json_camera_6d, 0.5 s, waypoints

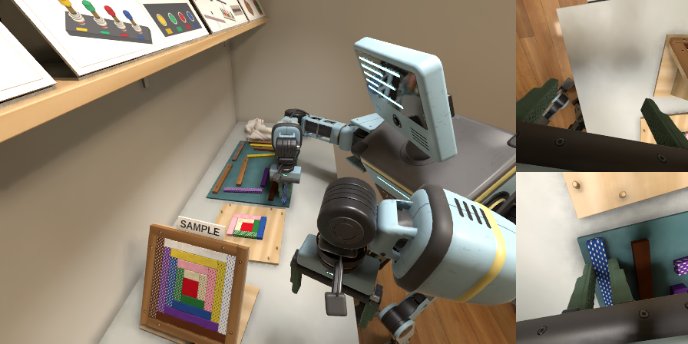R 105 87 1017, 3 83 55, -98 -9 20, 19. L 123 225 453, 3 83 55, -86 -26 44, 110. Base. Camera 666, -3 -84 -55
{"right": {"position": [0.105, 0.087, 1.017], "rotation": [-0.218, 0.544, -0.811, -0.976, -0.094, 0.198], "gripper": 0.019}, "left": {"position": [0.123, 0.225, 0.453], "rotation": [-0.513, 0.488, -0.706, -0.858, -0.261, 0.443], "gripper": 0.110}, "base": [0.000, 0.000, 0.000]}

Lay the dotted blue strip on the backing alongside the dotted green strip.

{"right": {"position": [0.083, 0.056, 0.966], "rotation": [-0.421, 0.509, -0.751, -0.907, -0.209, 0.367], "gripper": 0.013}, "left": {"position": [0.124, 0.225, 0.453], "rotation": [-0.511, 0.484, -0.710, -0.859, -0.264, 0.438], "gripper": 0.110}, "base": [0.000, 0.000, 0.000]}
